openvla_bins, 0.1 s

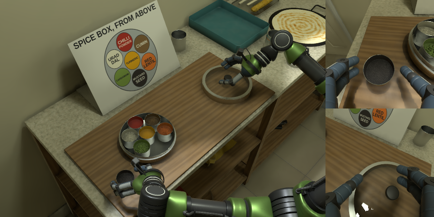R 238 -136 1275, -70 17 69, 26 -84 48, 62, tips 0 -40 145, 12 39 146, -12 39 147. L -113 218 1039, -61 6 79, 68 -47 56, 75, tips 0 47 145, 12 -45 147, -12 -46 147. Camera 990, -1 -65 -76

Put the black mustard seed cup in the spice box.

132 125 131 128 129 129 126 128 128 128 128 128 128 128 128 128 128 128 128 128 128 128 153 128 128 128 128 128 128 128 128 128
